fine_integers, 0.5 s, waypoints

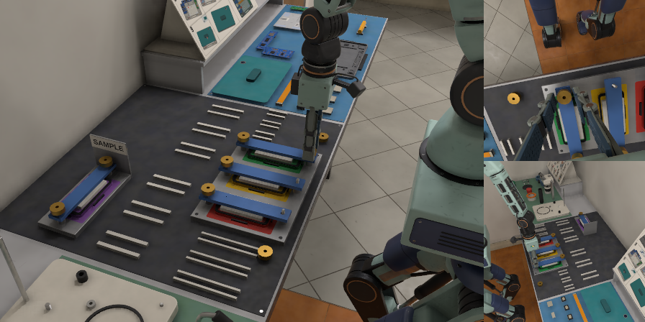R 319 -99 848, 0 0 -100, -9 100 0, 35. Base. Camera 129 751 1477, 30 -73 -62, -92 -38 0
31949,-9860,84775,1448,-31373,66,3531,0,0,0

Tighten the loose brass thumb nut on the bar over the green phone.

31963,-9859,84781,18400,-25464,-55,3534,3,-1,0
